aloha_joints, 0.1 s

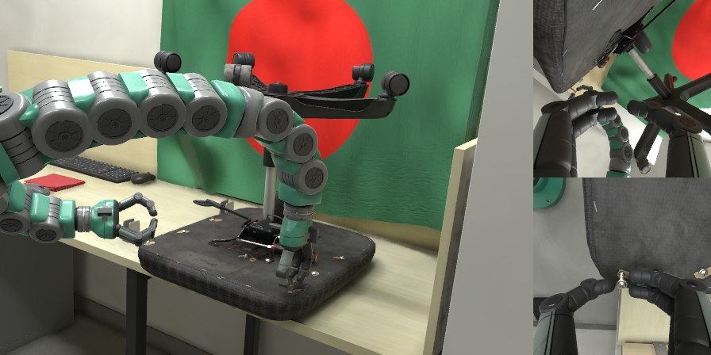R joints 1 20 21 8 -21 27 -32, 652 -585 85, 0 0 -100, 100 -7 0, 16, tips 0 -17 129, 12 16 131, -12 16 131. L joints -9 17 -29 29 5 -30 -101, 681 -235 152, 58 -82 1, 58 42 70, 11, tips 0 15 130, 12 -13 131, -12 -14 131. Camera -406 -931 591, 90 36 -25, 39 -92 7
[-0.164, 0.292, -0.506, 0.514, 0.085, -0.530, -1.767, 0.09, 0.000, 0.015, 0.130, 0.012, -0.013, 0.131, -0.012, -0.014, 0.131, 0.020, 0.346, 0.371, 0.147, -0.360, 0.468, -0.559, 0.13, 0.000, -0.017, 0.129, 0.012, 0.016, 0.131, -0.012, 0.016, 0.131]

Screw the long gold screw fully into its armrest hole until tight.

[-0.164, 0.292, -0.506, 0.513, 0.084, -0.530, -1.767, 0.09, 0.000, 0.015, 0.130, 0.012, -0.014, 0.131, -0.012, -0.014, 0.131, 0.117, 0.339, 0.314, 0.172, -0.318, 0.452, -0.995, 0.13, 0.000, -0.017, 0.129, 0.012, 0.016, 0.131, -0.012, 0.016, 0.131]
